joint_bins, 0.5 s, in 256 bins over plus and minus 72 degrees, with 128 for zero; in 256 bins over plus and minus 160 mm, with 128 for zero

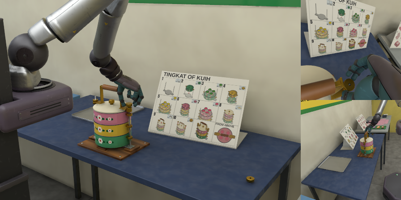R joints 47 54 52 129 53 -53 -38, 475 -33 209, 10 14 -99, 77 -63 -1, 30, tips 14 24 125, 24 70 125, 6 68 125, -10 42 56, -22 41 51. Torso joints 835. Base. Camera -583 -958 659, 75 58 -30, 61 -79 -1

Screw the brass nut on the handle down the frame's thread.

139 129 116 101 74 226 77 79 128 128 128 128 127 128 128 128 128 128 128 130 128 128 130 128 128 128 128
